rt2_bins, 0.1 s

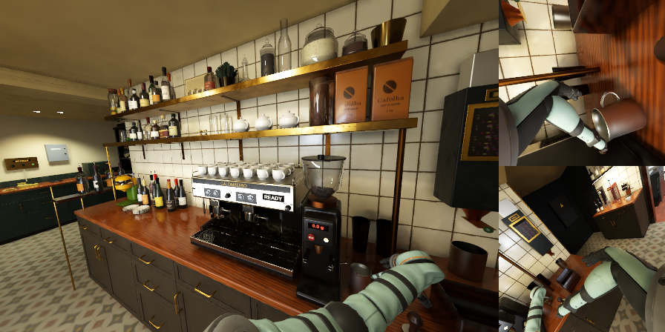R 371 -89 471, 27 93 -24, 93 -32 -19, 81, tips 13 -10 103, 18 89 104, 3 90 105. L 640 495 141, -22 66 -72, -95 -31 0, 81, tips 13 10 103, 18 -89 104, 3 -90 105. Camera 47 89 637, 26 95 -15, 96 -27 -5

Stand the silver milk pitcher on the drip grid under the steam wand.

0 128 128 128 128 128 128 0 128 128 128 128 128 128 128 128 128 127 133 123 128 128 128 0 128 128 128 128 128 128 128 128 128
